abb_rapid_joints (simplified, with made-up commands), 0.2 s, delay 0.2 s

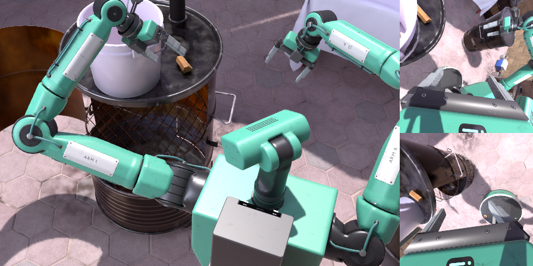R joints 138 8 -120 78 -25 68 -128, 568 85 1062, -2 38 -93, -3 -93 -38, 106. L joints 33 112 15 106 153 -91 30, 331 385 1207, 31 -60 -74, -18 -80 58, 110. Torso joints 424. Camera -634 -56 2065, 63 22 -75, 35 -94 2
T_ROB_R: MoveAbsJ [138.1,8.1,-120.0,78.3,-24.7,67.7,-127.7], v10, fine, tool0;
T_ROB_R: g_MoveTo 106.0;
T_ROB_L: MoveAbsJ [33.1,111.9,15.2,106.0,153.0,-91.3,30.4], v10, fine, tool0;
T_ROB_L: g_MoveTo 110.0;
Set_torso [423.9];

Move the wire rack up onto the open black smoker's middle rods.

T_ROB_R: MoveAbsJ [134.6,9.2,-119.4,83.4,-23.9,56.2,-128.2], v150, fine, tool0;
T_ROB_R: g_MoveTo 101.1;
T_ROB_L: MoveAbsJ [50.3,94.8,7.5,112.2,146.6,-86.0,40.2], v400, fine, tool0;
